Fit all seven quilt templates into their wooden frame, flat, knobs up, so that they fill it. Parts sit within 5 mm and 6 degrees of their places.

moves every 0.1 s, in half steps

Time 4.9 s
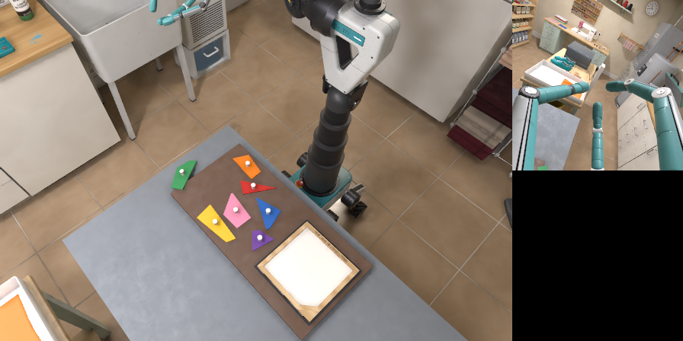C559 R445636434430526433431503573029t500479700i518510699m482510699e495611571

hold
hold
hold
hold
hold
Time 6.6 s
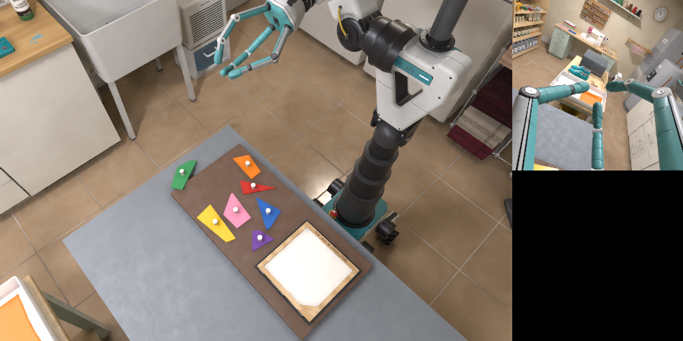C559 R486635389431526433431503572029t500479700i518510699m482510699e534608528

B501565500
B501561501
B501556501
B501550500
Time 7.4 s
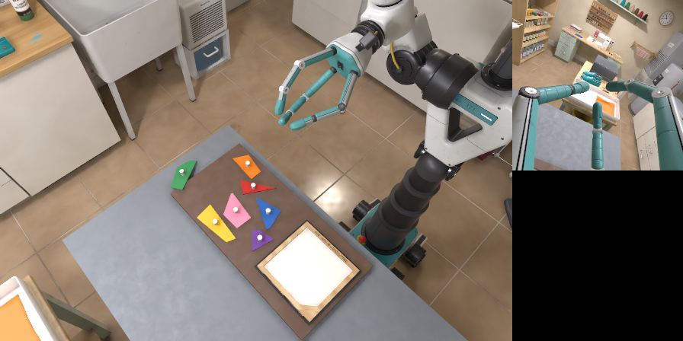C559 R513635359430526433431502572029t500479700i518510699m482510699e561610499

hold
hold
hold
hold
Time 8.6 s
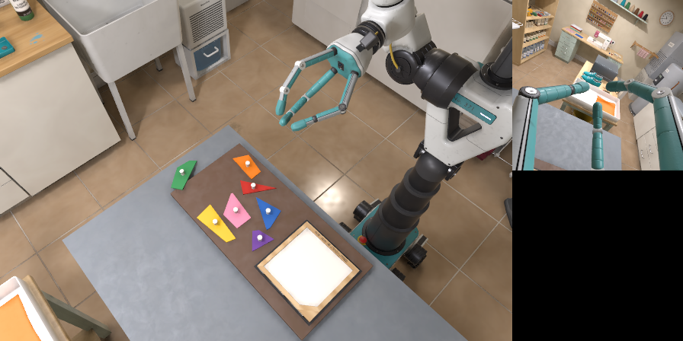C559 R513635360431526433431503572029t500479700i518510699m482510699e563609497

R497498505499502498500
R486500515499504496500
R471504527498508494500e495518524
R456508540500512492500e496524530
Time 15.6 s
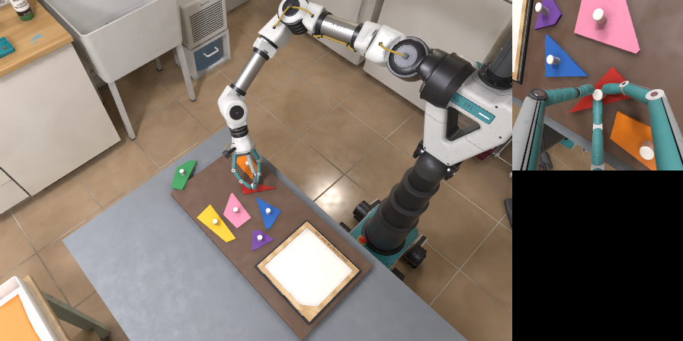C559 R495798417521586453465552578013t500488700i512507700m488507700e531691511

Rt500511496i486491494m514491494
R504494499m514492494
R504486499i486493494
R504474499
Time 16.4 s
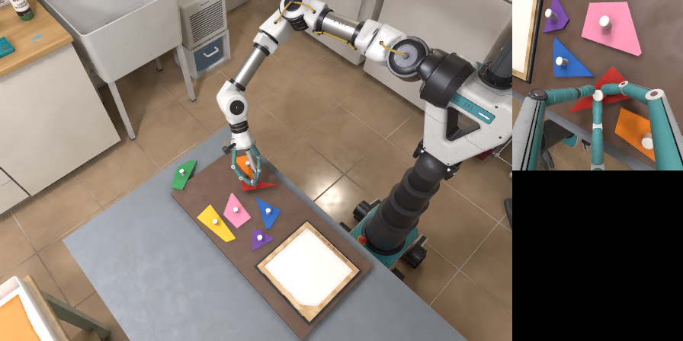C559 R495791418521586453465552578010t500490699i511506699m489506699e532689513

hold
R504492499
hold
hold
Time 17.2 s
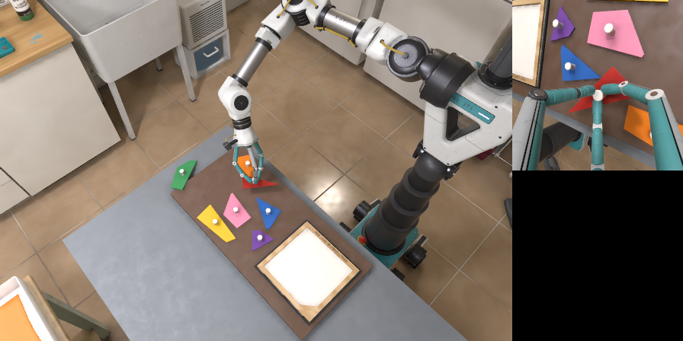C559 R497786416517586452472551581010t500490699i511506699m489506699e534686515

R533474470502544499500
R535484469500546500500
R535492469500546500500i486494495
R535496469500546500500
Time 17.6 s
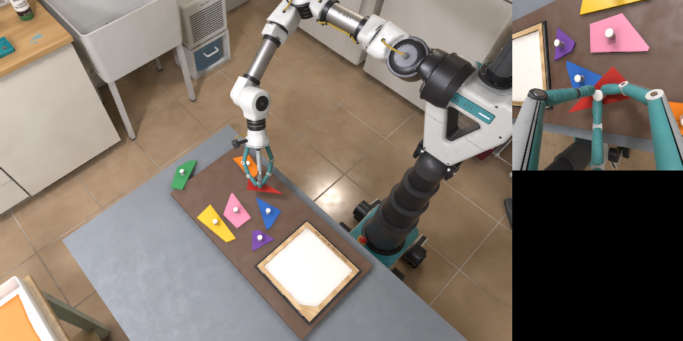C559 R501783410503586449495551586010t500490699i511506699m489506699e537682518

R536496466500546500500
R536496466502548499500
R536496466502548499500
R536498466502548499500
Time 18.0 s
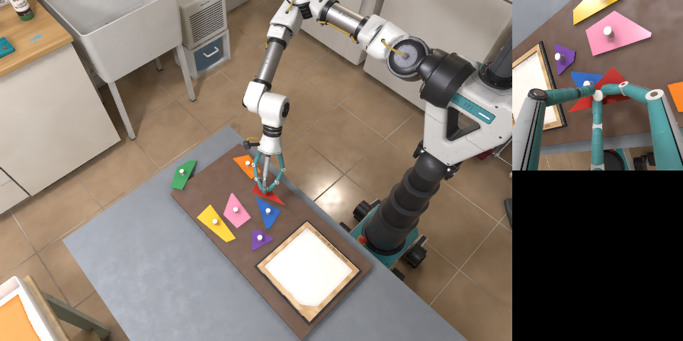C559 R506783405489587451520550584010t500490699i510506699m489506699e536681517

R534498465502548499500
R534496465501548498500
R532496466502548499500t500509497m515494494
R532496466500548500500
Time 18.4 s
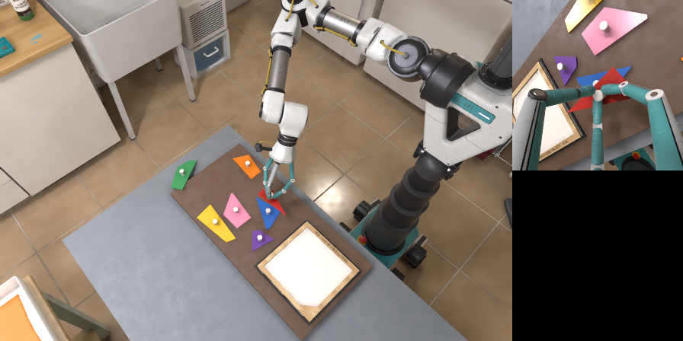C559 R511783399476587457543549576010t500490699i511506699m489506699e533686514

R532498466500548500500
R532498466500548500500e466544448
R531496464502548499500e461548438
R531494464502548499500e463554430
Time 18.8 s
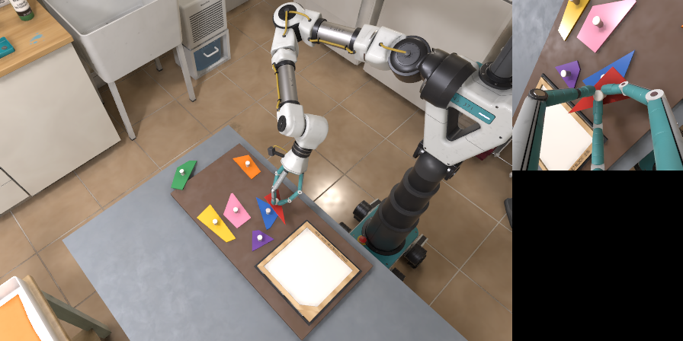C559 R515783394465587465563549560010t500490699i511506699m490507699e526694505

R531496464502548499500
R534498465500548500500
R534498465502546499500
R534498465502546499500
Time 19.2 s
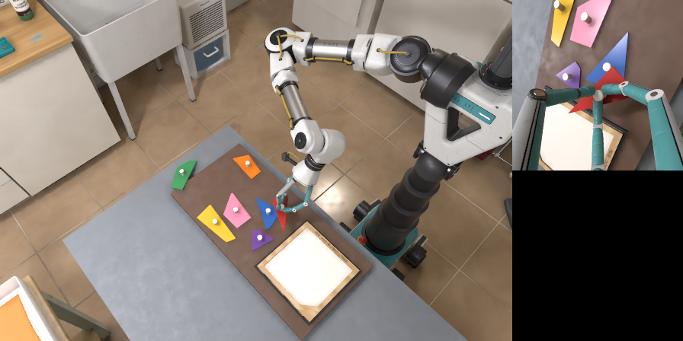C559 R519783388458588476578548540010t500490699i511506699m490507699e520706490

R531496464502546499500
R531498464500548500500
R529496464500548500500
R531498464500548500500e495546399
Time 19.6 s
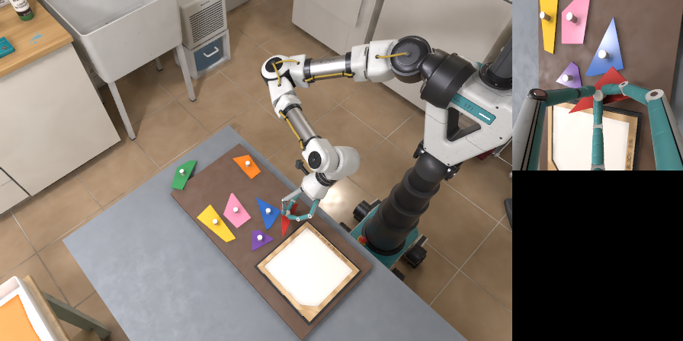C559 R524783383454588489586548516010t500490699i511506699m490507699e518717472

R531498464502546499500e494528395
R529498464502546499500t500508497i485494494m514493494e490506396
R529496464502546499500e491492398
R529496464500548500500e493484400
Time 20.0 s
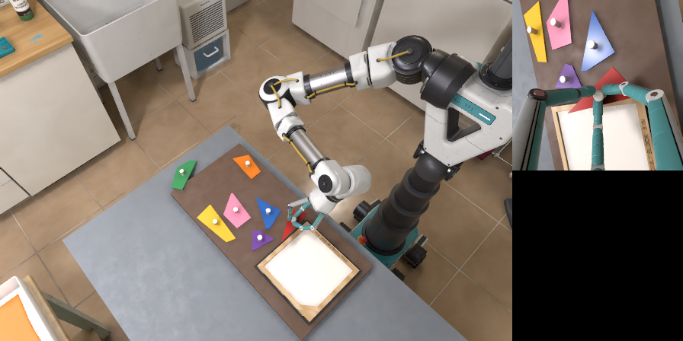C559 R529783377453588503588547492010t500491699i510507699m489507699e516721453

R529498464500548500500e495480406
R527500465500546500500e499476411
R527504465500546500500e500474416
R527512465500546500500e505478424
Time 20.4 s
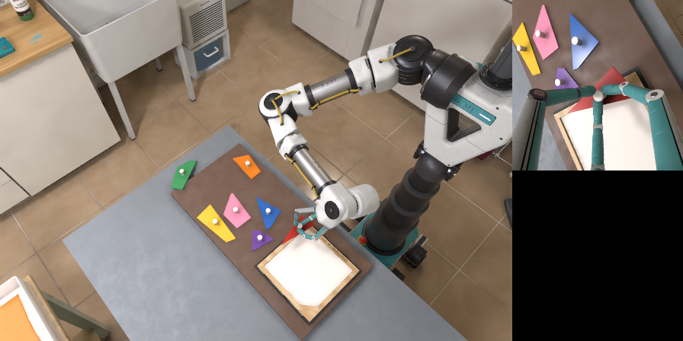C559 R533784372456588516582547467010t500491699i510507699m489507699e516717435

R526528467500544500500e509486433
R523542470499540498500e513496444
R515544479499528498500e510500464
R509536489e505498482
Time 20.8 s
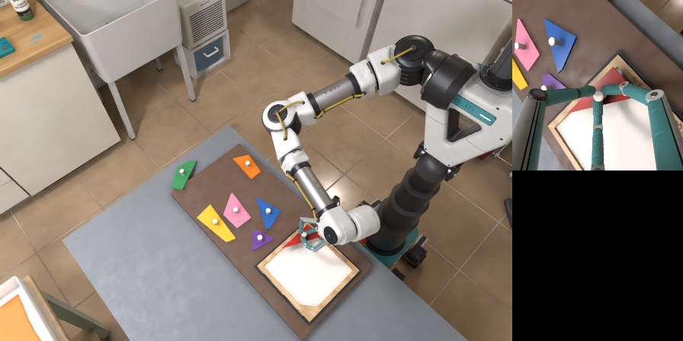C559 R537791368461588526573547450010t500491699i510507699m489507699e518716424

R505520496
R502506499498502501500
R502500499
hold
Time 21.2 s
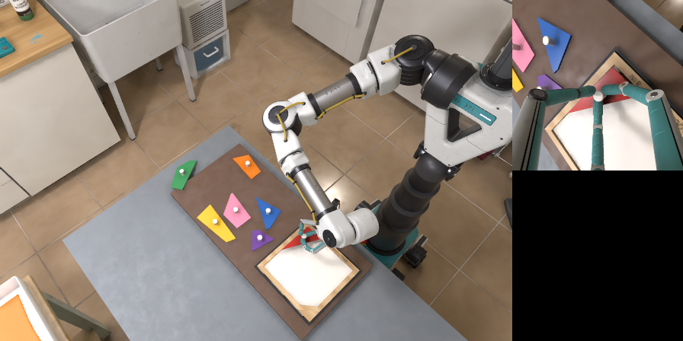C559 R537793367461588526572547449010t500491699i510507699m489507699e518715423

hold
R502502499499498498500e497494503
R500506500501498498500e496488499
R500510500t500507498i485494494m516493494e495486497
R502512499e496486495
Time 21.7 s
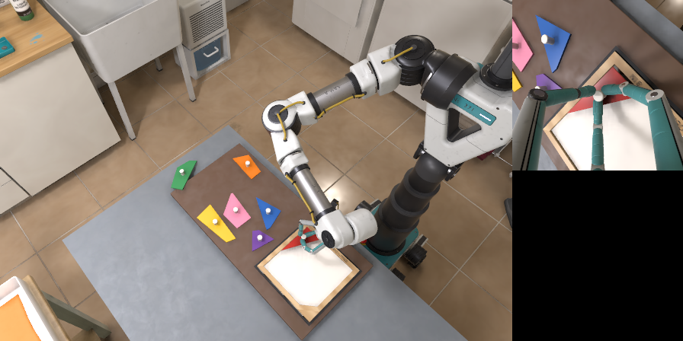C559 R536794367462589526573546450010t500491699i510507699m489507699e518714423

R503508503
R501504510
R503502510
R502502506t500506498i489495496m512495496
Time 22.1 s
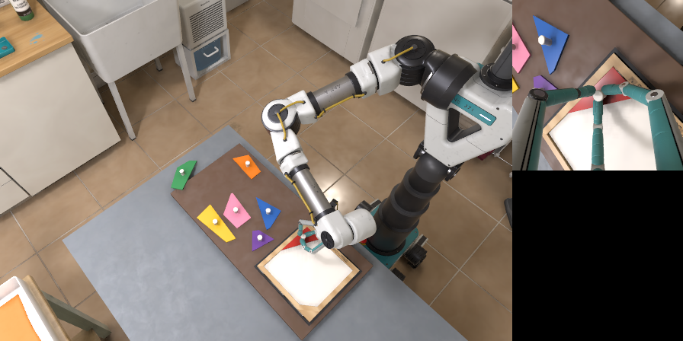C559 R536796369462589526573546450011t500490699i510507699m489507699e517713423

Rt500502500i496498499m504498499
R502498501t500499500i501500500m499500500
Rt500498500i501501500m499501500
Rt500498500i502501500m499501500
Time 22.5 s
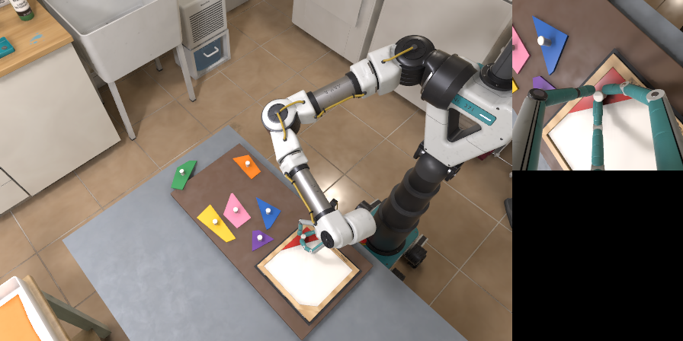C559 R536796369462589526573546450014t500489699i512508699m487508700e517713423

Rt500497500i502501500m499501500
Rt500493500i505502500m496502500
Rt500492500m495503499
Rm496502500
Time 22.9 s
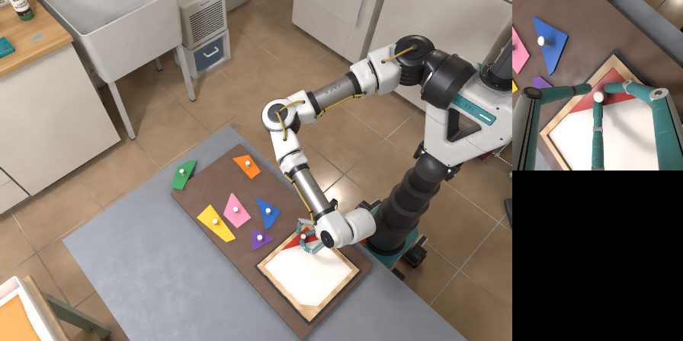C559 R536796369462589526573546450025t500482699i516510699m483510699e517713423

Ri502501500m499500500
R502486499
R499470502500502500500
R482448516501506502500e483464520
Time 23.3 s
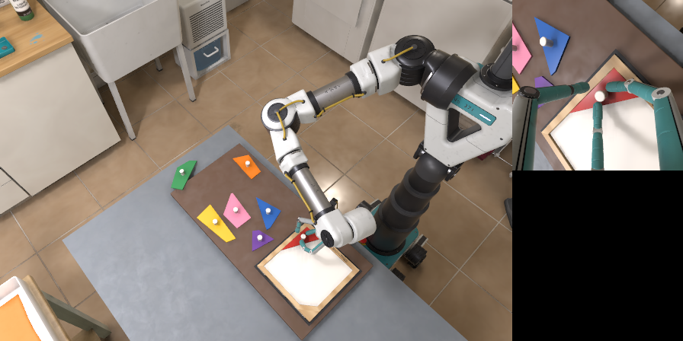C559 R536794369462589526573546449029t500480699i518511699m482510699e517712423

R462434532502512501500e472436533
R439442549503518503500e470438553
R424464562503522503500e474456568
R416486570506526505500
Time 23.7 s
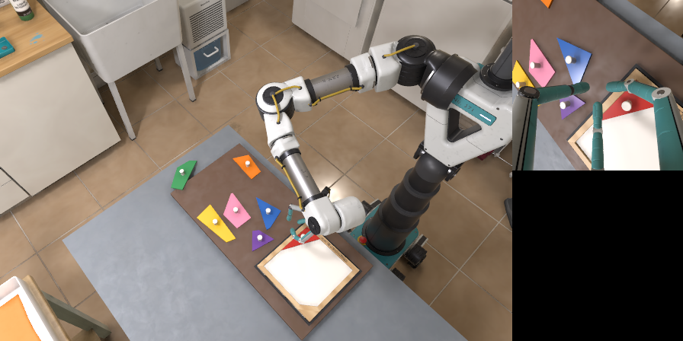C559 R527785376463588530567548443029t500480699i518511699m482510699e512703431

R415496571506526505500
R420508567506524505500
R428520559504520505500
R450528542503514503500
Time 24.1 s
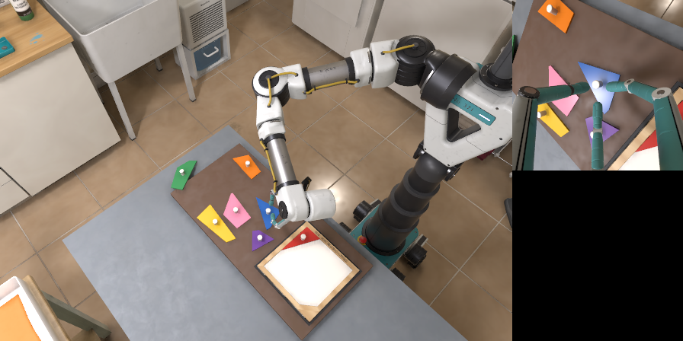C559 R512786389467586538557551436029t500480699i518511699m482510699e510701443

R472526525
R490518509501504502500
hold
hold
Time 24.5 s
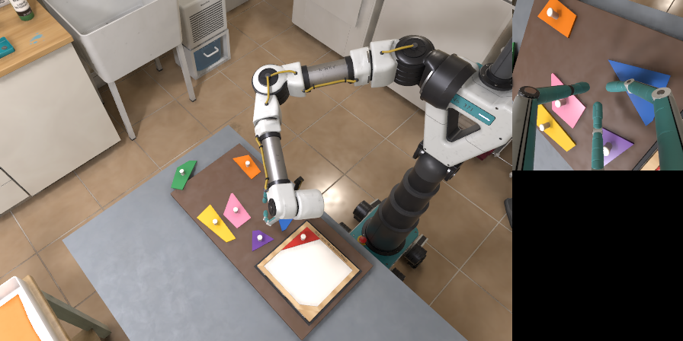C559 R508790392467586540554552434029t500480699i518511699m482510699e510703446

hold
hold
R520492498
R541486496
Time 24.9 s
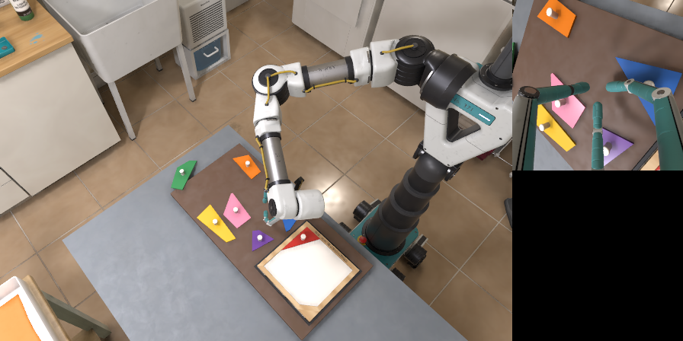C559 R509790392467586540554552434029t500480699i518511699m482510699e511703446

R571488494
R588496493
R579504491
R555506494
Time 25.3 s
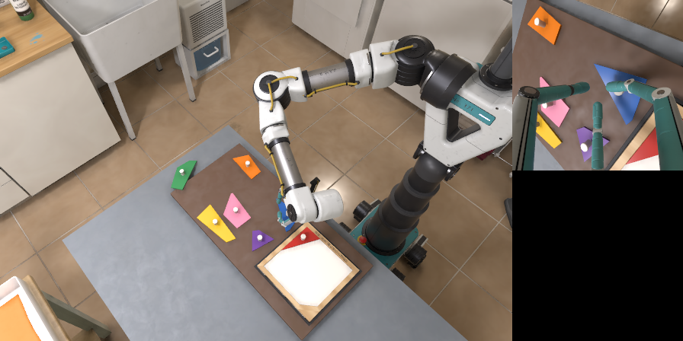C559 R522789391467586540554552434029t500480699i518511699m482510699e511705441

R529504498
hold
hold
hold
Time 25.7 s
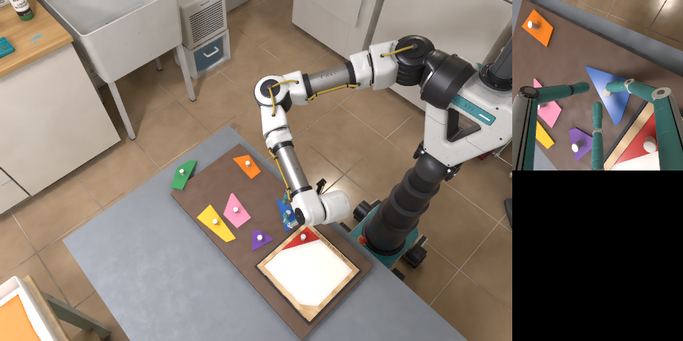C559 R525790391467586540554552434029t500480699i518511699m482510699e512707440

R506512498
R508526500
R508534500e503510497
R504532501
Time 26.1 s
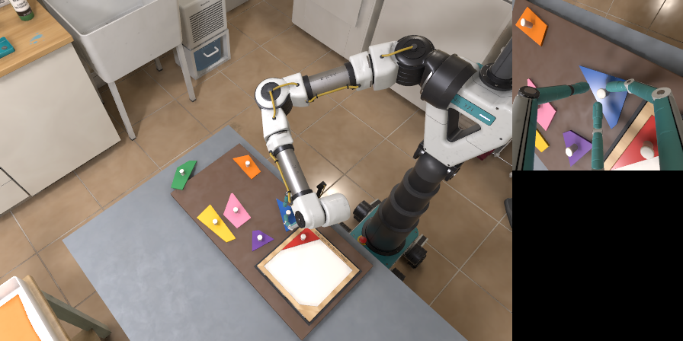C559 R526795391467586540554552434029t500480699i518511699m482510699e512708439

R502524499
R502516499
R504508499
hold
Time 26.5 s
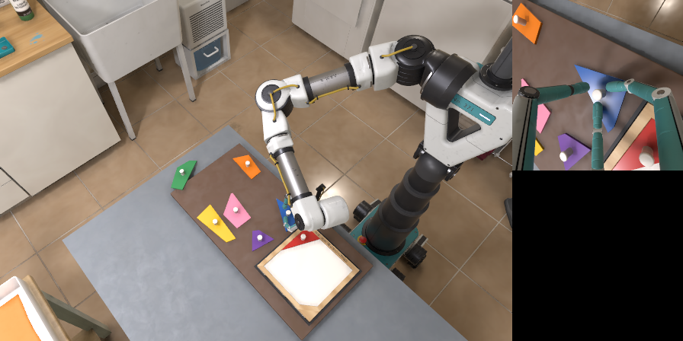C559 R526798391467586540554552434029t500480699i518511699m482510699e513709438

hold
Rt500502500i498499500m502499500
Rt500504500i496498500m504498500
Ri496498500m504498500
Rt500504500i496498500m504498500
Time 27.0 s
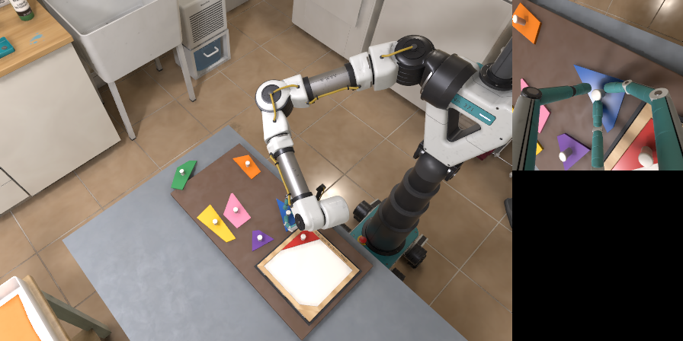C559 R526798391467586540554552434021t500483699i515509699m486508699e513710438

Rt500504500i496498500m504498500
Rt500504500i496498500m504498500
Rt500504500i496497500m504497500
Rt500501500i499499500m502499500
Rt500504498i494496497m507496497
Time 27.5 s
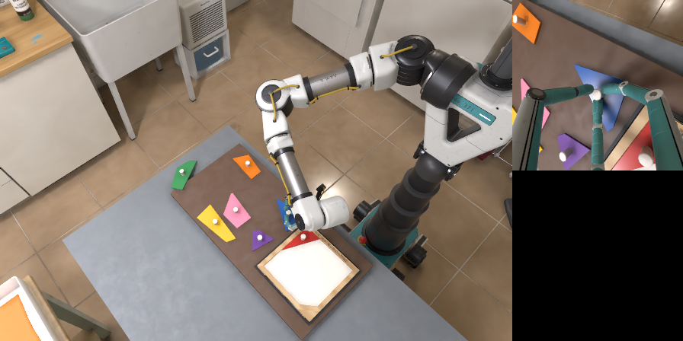C559 R526798391467586540554552434014t500487700i511507700m489507700e513709438

Rt500509497i489493495m512493495
R502496499t500511496i486492494m514492494
R502490499i487493495
R502480499
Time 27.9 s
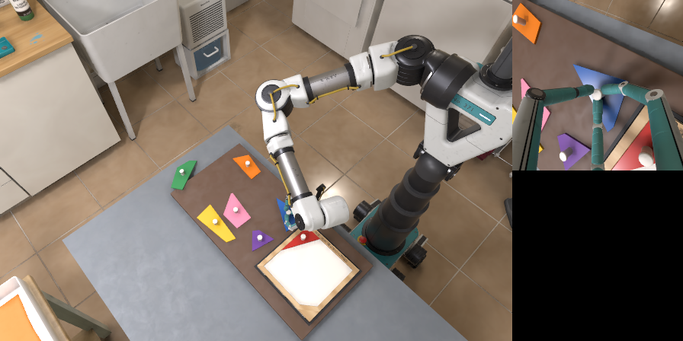C559 R526797390467586540554552434011t500488699i510506699m490506699e513709438

R502470499t500509497
R502462501
R502462501
R502468501
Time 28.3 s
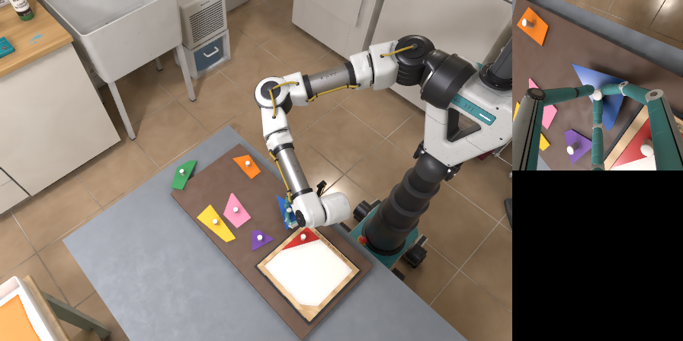C559 R526792391467586540554551434011t500488699i510506699m490506699e512707439

R502480499
hold
hold
hold
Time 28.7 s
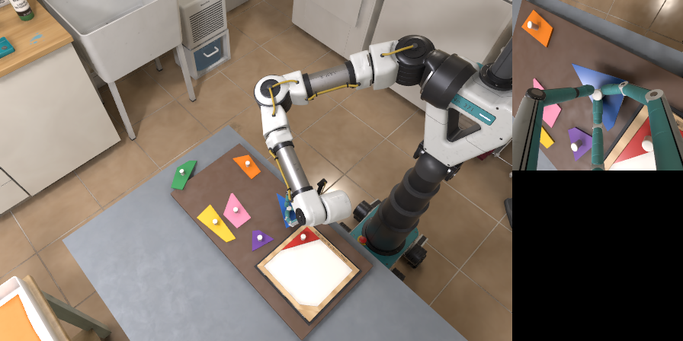C559 R525790390467586540554552434011t500488699i510506699m490506699e512706439

R503484497500496500500
R503470495500488500500
R503464489499476498500
R504466484499464498500
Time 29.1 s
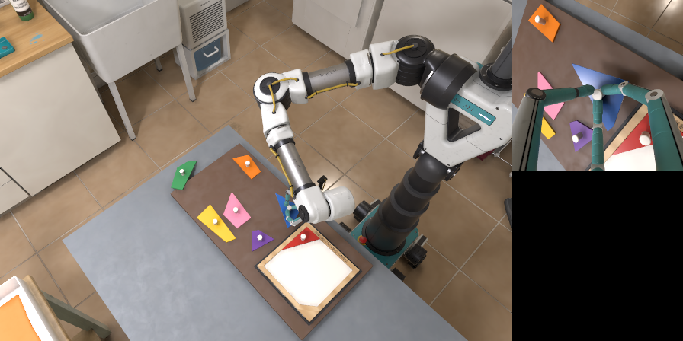C559 R525786389464586536560551439011t500488699i510506699m490506699e511704439

R502476479500456500500
R501484477500454500500
R501492477500452500500
R500496477499452498500
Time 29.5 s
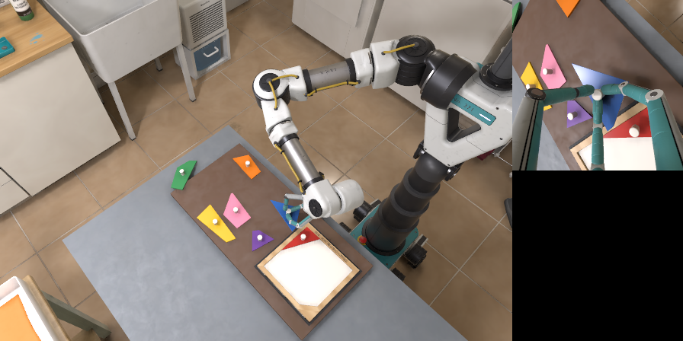C559 R524783384456586525575551458011t500488699i510506699m490506699e511701439

R500498479499452498500e494478516
R500498479499454498500
R498496480500454500500
R498496480500454500500
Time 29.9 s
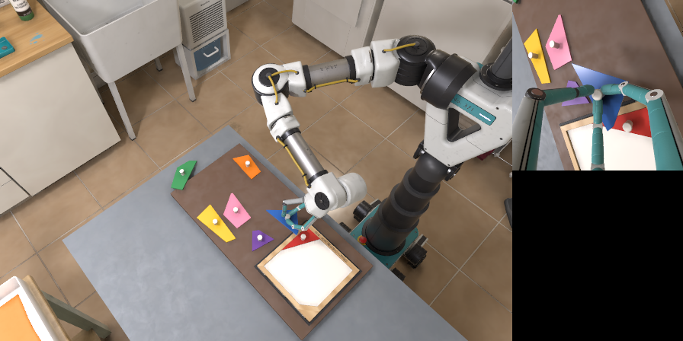C559 R524783380452587513584550478011t500488699i510506699m490506699e510697441

R498498480499452498500
R498498478499452498500
R498498480499452498500
R498498480499454498500e496478537
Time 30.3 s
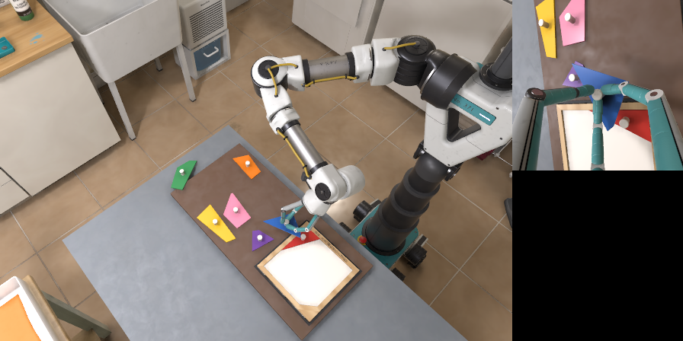C559 R522784375451587497587549507011t500488699i510506699m490506699e509695446

R498496478500454500500
R496496478500454500500i486493494
R498496478499452498500
R496496478499452498500
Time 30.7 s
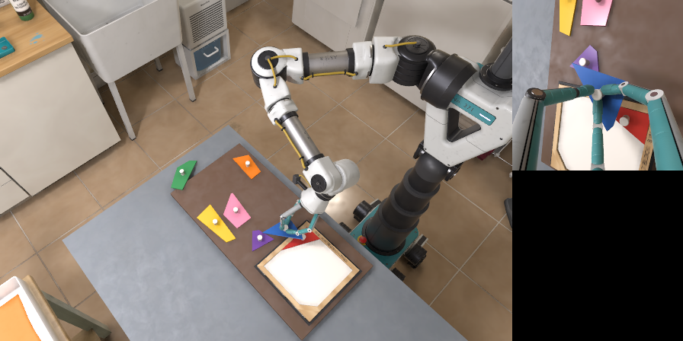C559 R522783370455588484582548531011t500488699i510506699m490506699e509691451

R496498478499452498500
R496498478500452500500
R494498479500454500500e501480546
R495496476500454500500
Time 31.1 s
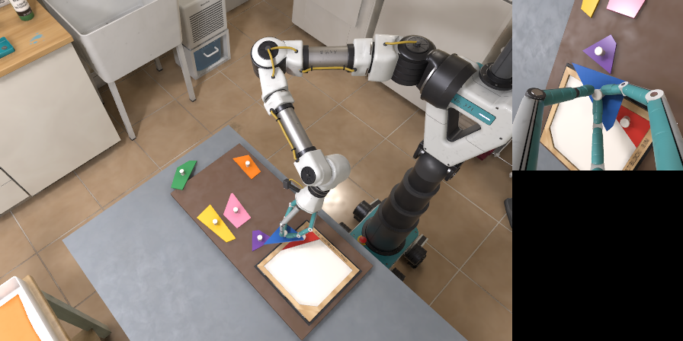C559 R521783366461588472570548553011t500488699i510506699m490506699e509689458

R495496476499454498500
R495496476499452498500
R493496477499452498500
R493498477500452500500t500508497i487493495m514493494
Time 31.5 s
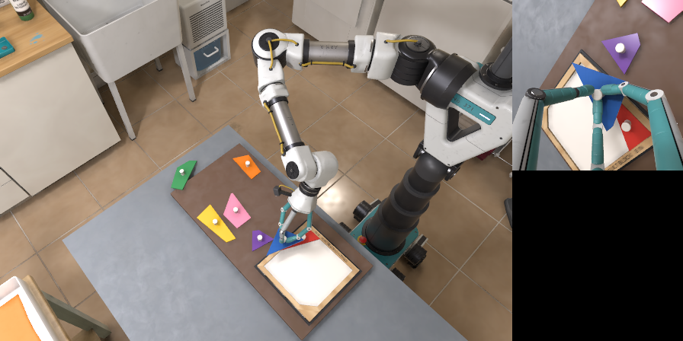C559 R520783361472588463552547571011t500488699i510506699m490506699e509687464

R493498477500452500500
R493496475500452500500
R493496475500454500500e502488514
R493496475500454500500
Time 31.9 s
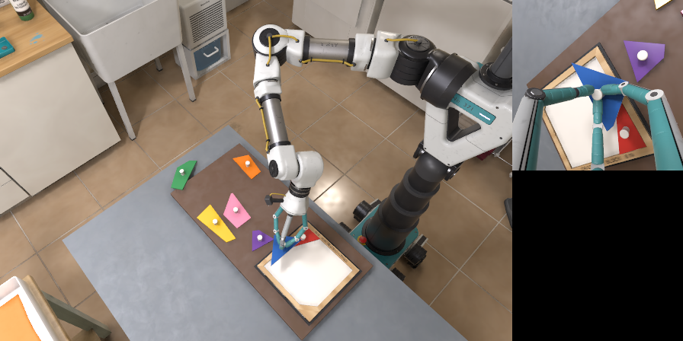C559 R519783356483589457530546583011t500488698i510506699m490506699e510685467

R495498474500454500500
R495498474500452500500
R493496475500452500500
R492496473500452500500
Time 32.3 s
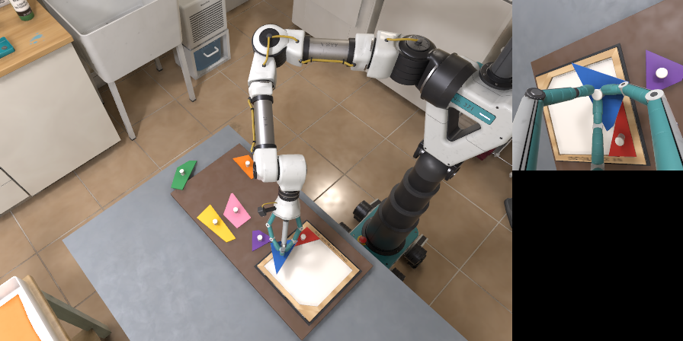C559 R518783352497589455505546589011t500488698i510506699m490506699e510685466

R494498473500452500500
R494500473500452500500
R494504473500452500500
R494510473498454501500
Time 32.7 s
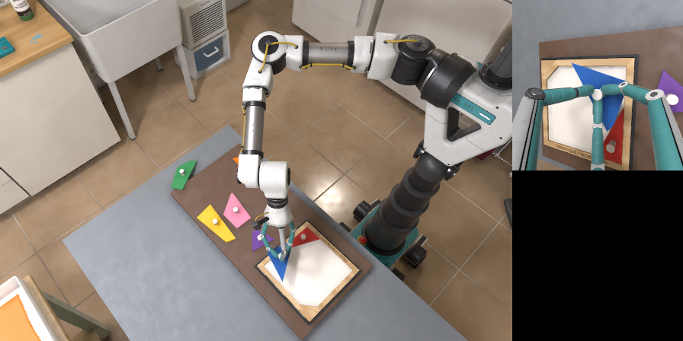C559 R517784347510589456480545587011t500488698i510506699m490506699e509687463

R497528474498456501500
R497542476498460501500
R497546484501472502500
R500536492501484502500
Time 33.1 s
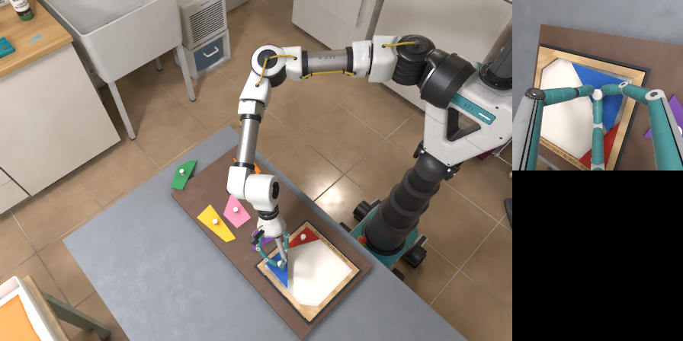C559 R517791343519589459462545581011t500488698i510506699m490506699e509694457

R503520497
Rt500508498i487492495m515494494
hold
hold
